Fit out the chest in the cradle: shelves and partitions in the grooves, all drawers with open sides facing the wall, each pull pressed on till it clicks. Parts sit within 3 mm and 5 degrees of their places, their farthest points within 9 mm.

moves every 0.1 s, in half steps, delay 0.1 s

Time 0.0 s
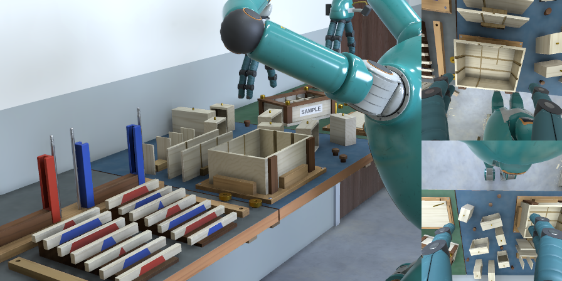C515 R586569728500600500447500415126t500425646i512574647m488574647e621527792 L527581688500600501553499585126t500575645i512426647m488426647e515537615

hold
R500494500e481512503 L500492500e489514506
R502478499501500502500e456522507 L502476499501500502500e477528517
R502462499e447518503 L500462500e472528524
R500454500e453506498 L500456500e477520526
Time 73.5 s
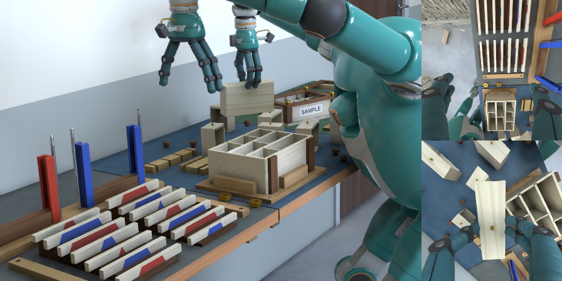C515 R522587725500600501542501409040t500472645i512529647m488529646e532535798 L486561609500600500424500565126t500575645i512426647m488426647e553527588

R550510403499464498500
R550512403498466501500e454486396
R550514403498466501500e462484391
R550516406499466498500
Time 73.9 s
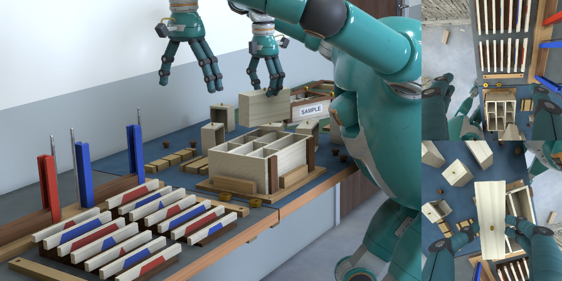C515 R533589704500600501564501423040t500472645i512529647m488529646e520532777 L486561609500600500424500565126t500575645i512426647m488426647e553527588

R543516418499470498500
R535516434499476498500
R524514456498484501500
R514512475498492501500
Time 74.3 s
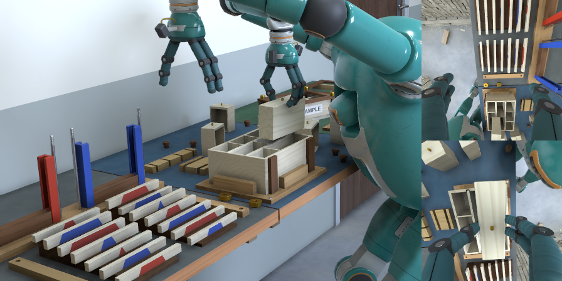C515 R542592687501600501579500439040t500472645i512529647m488529646e515531756 L486561609500600500424500565126t500575645i512426647m488426647e553527588

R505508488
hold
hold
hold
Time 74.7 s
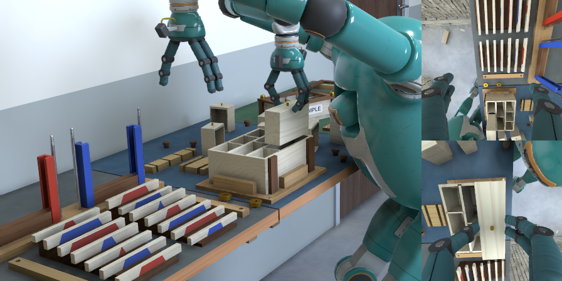C515 R544594683500600500581500442040t500472645i512529647m488529646e514532751 L486561609500600500424500565126t500575645i512426647m488426647e553527588

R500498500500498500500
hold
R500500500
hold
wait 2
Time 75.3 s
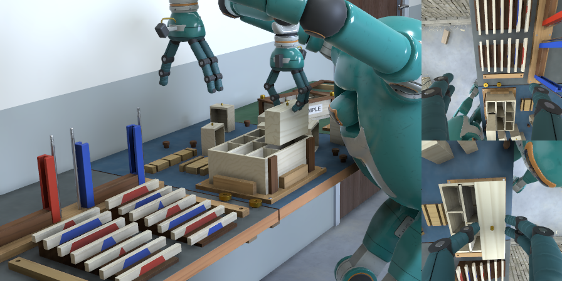C515 R544594683500600500582500443040t500472645i512529647m488529646e514532751 L486561609500600500424500565126t500575645i512426647m488426647e553527587

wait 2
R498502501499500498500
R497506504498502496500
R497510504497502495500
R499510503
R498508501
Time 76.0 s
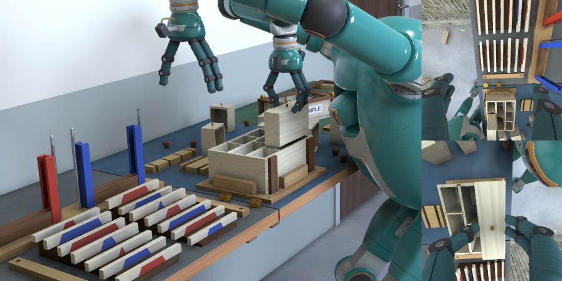C515 R544595683503600499581497442040t500472645i512529647m488529646e514534753 L486561609500600500424500565126t500575645i512426647m488426647e553527587

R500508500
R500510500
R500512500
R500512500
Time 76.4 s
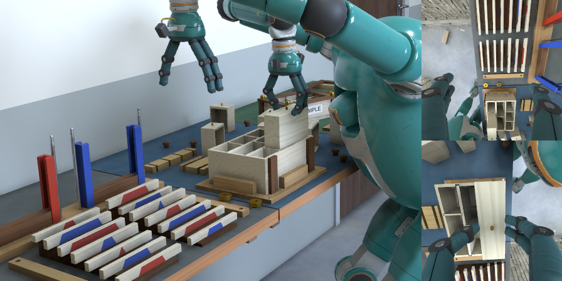C515 R544597684503600499581497442040t500472645i512529647m488529646e513535753 L486561609500600500424500565126t500575645i512426647m488426647e553527587

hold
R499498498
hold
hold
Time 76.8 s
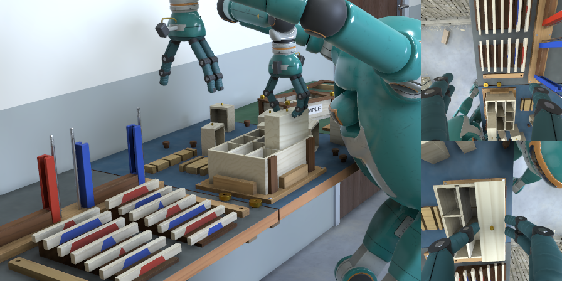C515 R544598684503600499582497442040t500471645i512528647m488528646e513535753 L486561609500600500424500565126t500575645i512426647m488426647e553527588

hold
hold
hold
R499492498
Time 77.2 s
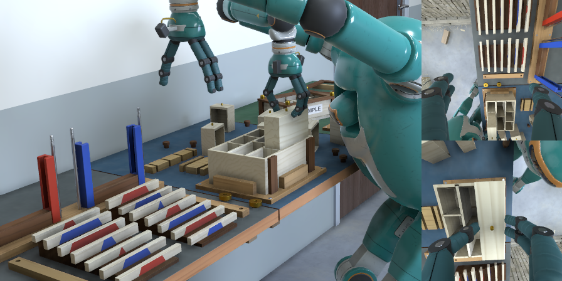C515 R544598684503600499581497442040t500471645i512528646m488528646e513535753 L486561609500600500424500565126t500575645i512426647m488426647e553527587

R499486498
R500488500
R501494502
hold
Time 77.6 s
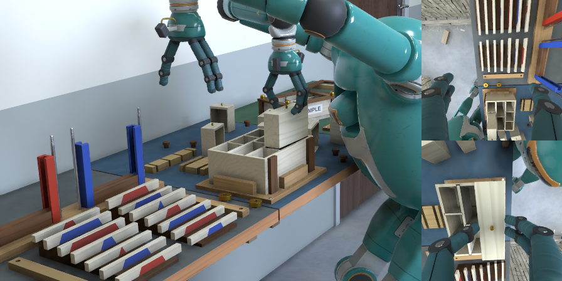C515 R544596683503600499581497442040t500471645i512528646m488528646e514534753 L486561609500600500424500565126t500575645i512426647m488426647e553527588

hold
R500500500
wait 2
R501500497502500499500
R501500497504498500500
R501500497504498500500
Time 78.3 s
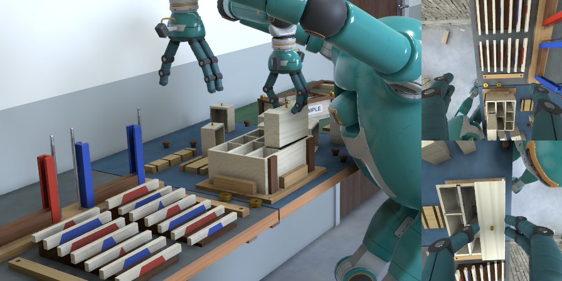C515 R544595683503600499581497442040t500471645i512528646m488528646e514534753 L486561609500600500424500565126t500575645i512426647m488426647e553527588

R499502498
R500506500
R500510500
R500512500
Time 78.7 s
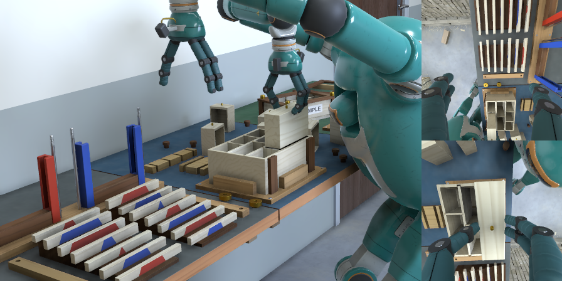C515 R544596683503600501582498443040t500471645i512528646m488528646e513534751 L486561609500600500424500565126t500575645i512426647m488426647e553527587

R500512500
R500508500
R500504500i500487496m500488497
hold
